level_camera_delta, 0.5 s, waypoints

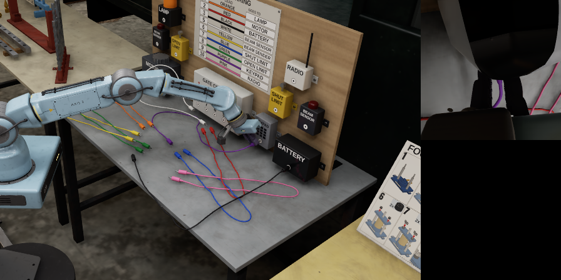R 196 949 1460, 58 81 -7, 57 -47 -67, 12. Base. Camera 1004, 3 55 84, 100 -5 0

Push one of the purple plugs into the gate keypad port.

R504501502500500500488 B500500500
